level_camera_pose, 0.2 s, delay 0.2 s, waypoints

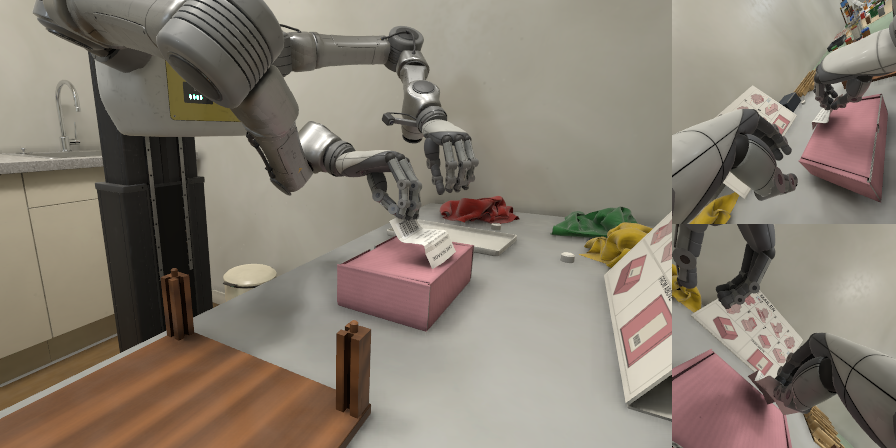R 118 135 621, 37 80 -48, 70 -58 -42, 0, tips 18 45 133, 25 58 134, 6 56 135, -11 53 131. L 219 108 756, 7 97 -24, -27 25 93, 29, tips 15 -28 134, 24 -73 135, 6 -73 135, -11 -75 132. Base. Camera 1037, 0 24 97, 100 -1 0
R529534405537580452570442458000t500500500i500500500m500500500r500500500 L555527439507597476473525593029t500500500i500500500m500500500r500500500 B500500500

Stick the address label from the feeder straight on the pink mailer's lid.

R524544409536580452570443458000t500507498i499495498m500497498 Lt499500500m500499500
